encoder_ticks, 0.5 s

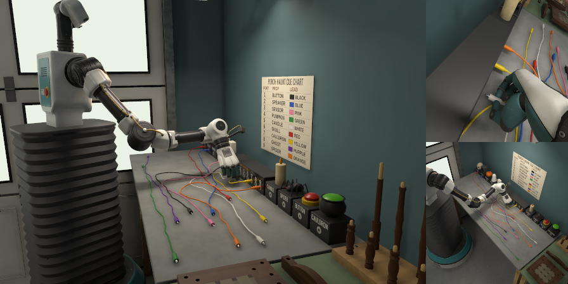R joints 20 35 70 3 -89 110, 433 -596 13, 25 4 -97, -45 -88 -16, 1, tips 17 34 106, 19 54 109, 7 45 62, -10 42 56, -22 42 51. Torso joints 327. Base. Camera -501 -1479 419, 66 72 -19, 73 -68 -2
2281,2450,2840,2087,1040,3304,1,17,34,106,19,54,109,7,45,62,-10,42,56,-22,42,51,327,0,0,2048

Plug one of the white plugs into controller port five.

2327,2436,2778,2064,1063,3289,0,19,46,99,22,41,100,7,44,63,-10,42,57,-21,41,52,327,0,0,2048
